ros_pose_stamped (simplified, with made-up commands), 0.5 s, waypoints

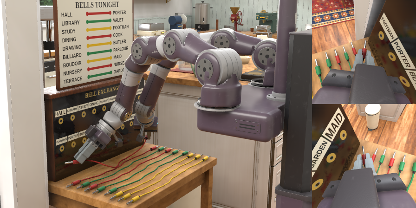R 582 -202 69, 39 -60 -70, -85 -52 -3, 13. L 584 201 83, 36 62 -70, 87 -50 0, 13. Base. Camera -532 1380 646, 55 -81 -22, -83 -56 1
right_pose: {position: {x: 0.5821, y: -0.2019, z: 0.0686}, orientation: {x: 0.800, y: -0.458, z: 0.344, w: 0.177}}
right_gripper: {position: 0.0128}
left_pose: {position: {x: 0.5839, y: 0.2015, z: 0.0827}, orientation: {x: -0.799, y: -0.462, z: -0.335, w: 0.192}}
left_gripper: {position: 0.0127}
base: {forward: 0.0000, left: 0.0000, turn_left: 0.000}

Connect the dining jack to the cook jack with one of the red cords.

right_pose: {position: {x: 0.5509, y: -0.1276, z: 0.1242}, orientation: {x: 0.895, y: -0.226, z: 0.382, w: 0.047}}
right_gripper: {position: 0.0001}
left_pose: {position: {x: 0.5558, y: 0.1252, z: 0.1801}, orientation: {x: -0.896, y: -0.223, z: -0.374, w: 0.083}}
left_gripper: {position: 0.0005}
base: {forward: -0.0001, left: 0.0000, turn_left: 0.000}
